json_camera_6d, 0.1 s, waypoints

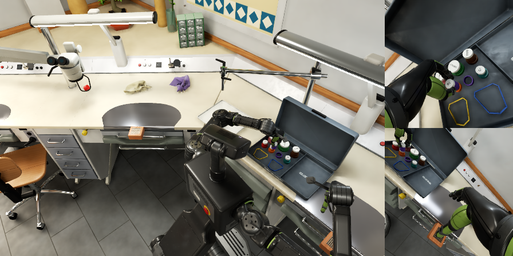R 557 292 1051, 6 70 71, 63 -58 52, 96, tips 15 -12 123, 21 106 124, 4 106 125, -13 107 122, -28 104 102. L 475 88 1467, 5 70 71, -77 49 -42, 20, tips 15 -28 124, 24 -61 125, 7 -64 126, -10 -43 56, -22 -42 51. Base. Camera 1235, -6 -70 -71
{"right": {"position": [0.557, 0.292, 1.051], "rotation": [-0.778, -0.417, 0.470, 0.626, -0.582, 0.520], "gripper": 0.096, "thumb": [0.015, -0.012, 0.123], "index": [0.021, 0.106, 0.124], "middle": [0.004, 0.106, 0.125], "ring": [-0.013, 0.107, 0.122], "little": [-0.028, 0.104, 0.102]}, "left": {"position": [0.475, 0.088, 1.467], "rotation": [0.642, 0.526, -0.558, -0.765, 0.487, -0.421], "gripper": 0.020, "thumb": [0.015, -0.028, 0.124], "index": [0.024, -0.061, 0.125], "middle": [0.007, -0.064, 0.126], "ring": [-0.010, -0.043, 0.056], "little": [-0.022, -0.042, 0.051]}, "base": [0.000, 0.000, 0.000]}

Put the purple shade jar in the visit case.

{"right": {"position": [0.556, 0.292, 1.052], "rotation": [-0.778, -0.416, 0.471, 0.626, -0.582, 0.519], "gripper": 0.096, "thumb": [0.015, -0.012, 0.123], "index": [0.021, 0.106, 0.124], "middle": [0.004, 0.106, 0.125], "ring": [-0.013, 0.107, 0.122], "little": [-0.028, 0.104, 0.102]}, "left": {"position": [0.501, 0.115, 1.467], "rotation": [0.676, 0.497, -0.544, -0.734, 0.515, -0.442], "gripper": 0.005, "thumb": [0.016, -0.041, 0.121], "index": [0.023, -0.056, 0.124], "middle": [0.006, -0.056, 0.123], "ring": [-0.011, -0.044, 0.055], "little": [-0.021, -0.042, 0.052]}, "base": [0.000, 0.000, 0.000]}
